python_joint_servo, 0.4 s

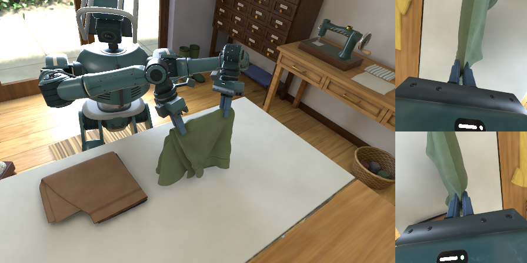R joints 111 -1 -79 69 -82 84 -33, 487 135 1060, 26 34 -91, 91 23 34, 8. L joints 124 71 -90 108 -75 94 -37, 436 315 1059, 38 -17 -91, -91 -24 -33, 8. Torso joints 263. Base. Camera 1127 -136 1639, -68 35 -64, 37 92 12
right.servo_j([1.946, -0.015, -1.379, 1.198, -1.432, 1.458, -0.583])
right.gripper.move(0.008)
left.servo_j([2.171, 1.235, -1.569, 1.883, -1.312, 1.633, -0.647])
left.gripper.move(0.008)
torso.move(0.263)
base.move(0.000, 0.000, 0.000)

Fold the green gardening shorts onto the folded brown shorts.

right.servo_j([1.945, -0.008, -1.379, 1.204, -1.435, 1.455, -0.585])
right.gripper.move(0.006)
left.servo_j([2.170, 1.230, -1.568, 1.883, -1.315, 1.630, -0.648])
left.gripper.move(0.007)
